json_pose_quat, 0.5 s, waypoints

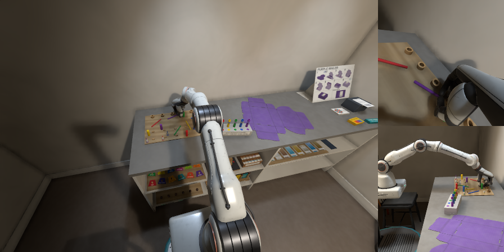R 896 12 804, 0 0 -100, 95 30 0, 0, tips 24 54 154, 27 77 156, 9 62 104, -14 57 92, -30 55 83. Base. Camera 23 137 1519, 70 -17 -69, -24 -97 0
{"arm": {"position": [0.896, 0.012, 0.804], "rotation": [0.001, 0.591, 0.807, -0.001], "gripper": 0.000, "thumb": [0.024, 0.054, 0.154], "index": [0.027, 0.077, 0.156], "middle": [0.009, 0.062, 0.104], "ring": [-0.014, 0.057, 0.092], "little": [-0.030, 0.055, 0.083]}, "base": [0.000, 0.000, 0.000]}

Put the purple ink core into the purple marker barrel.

{"arm": {"position": [0.896, 0.012, 0.820], "thumb": [0.025, 0.056, 0.153], "index": [0.027, 0.074, 0.155], "middle": [0.009, 0.061, 0.095], "ring": [-0.014, 0.058, 0.084], "little": [-0.029, 0.057, 0.076]}}
